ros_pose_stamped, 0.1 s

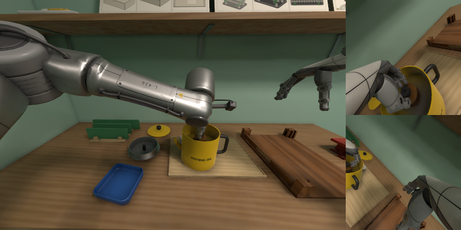R 409 -536 292, 0 0 -100, 100 0 0, 104, tips 9 -10 133, 25 112 135, 7 113 135, -11 113 131. L 508 -232 150, 1 1 -100, -86 51 0, 33, tips 15 -26 134, 26 -75 135, 7 -75 135, -11 -44 71. Base. Head -14 24. Camera 143 -25 411, 89 -22 -41, -24 -97 0
right_pose: {position: {x: 0.4093, y: -0.5363, z: 0.2919}, orientation: {x: -0.707, y: -0.707, z: 0.000, w: 0.001}}
right_gripper: {position: 0.1037}
right_thumb: {thumb_x: 0.0088, thumb_y: -0.0100, thumb_z: 0.1331}
right_index: {index_x: 0.0249, index_y: 0.1123, index_z: 0.1349}
right_middle: {middle_x: 0.0065, middle_y: 0.1127, middle_z: 0.1353}
right_ring: {ring_x: -0.0114, ring_y: 0.1131, ring_z: 0.1313}
left_pose: {position: {x: 0.5085, y: -0.2324, z: 0.1497}, orientation: {x: -0.495, y: 0.869, z: 0.003, w: 0.007}}
left_gripper: {position: 0.0330}
left_thumb: {thumb_x: 0.0145, thumb_y: -0.0258, thumb_z: 0.1339}
left_index: {index_x: 0.0260, index_y: -0.0753, index_z: 0.1355}
left_middle: {middle_x: 0.0072, middle_y: -0.0747, middle_z: 0.1350}
left_ring: {ring_x: -0.0106, ring_y: -0.0437, ring_z: 0.0711}
base: {forward: 0.0000, left: 0.0000, turn_left: 0.000}
head: {pan: -0.243, tilt: 0.419}

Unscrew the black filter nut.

right_pose: {position: {x: 0.4093, y: -0.5371, z: 0.2916}, orientation: {x: -0.707, y: -0.707, z: 0.000, w: 0.002}}
left_pose: {position: {x: 0.5084, y: -0.2338, z: 0.1498}, orientation: {x: -0.275, y: 0.962, z: 0.000, w: 0.002}}
left_thumb: {thumb_x: 0.0144, thumb_y: -0.0259, thumb_z: 0.1339}
left_index: {index_x: 0.0258, index_y: -0.0748, index_z: 0.1353}
left_middle: {middle_x: 0.0072, middle_y: -0.0748, middle_z: 0.1349}
left_ring: {ring_x: -0.0106, ring_y: -0.0437, ring_z: 0.0715}
head: {pan: -0.246, tilt: 0.421}
